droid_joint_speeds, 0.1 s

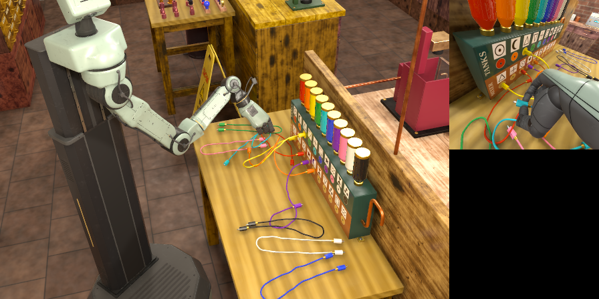R joints -85 28 85 -36 -98 103, 264 618 93, 5 40 -92, 94 -34 -10, 2, tips 22 40 128, 25 68 131, 8 54 76, -13 52 67. Torso joints 618. Base. Camera 1251 -811 1331, -52 60 -61, 78 62 -6

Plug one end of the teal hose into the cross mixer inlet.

[0.16, 0.39, -0.66, 0.04, 0.22, 0.14, 1.00, 0.000, 0.000, 0.000, 0.000, 0.000, 0.000, 0.000, 0.000, 0.000, 0.000, 0.000, 0.000, 0.000, 0.000, 0.000, 0.00]
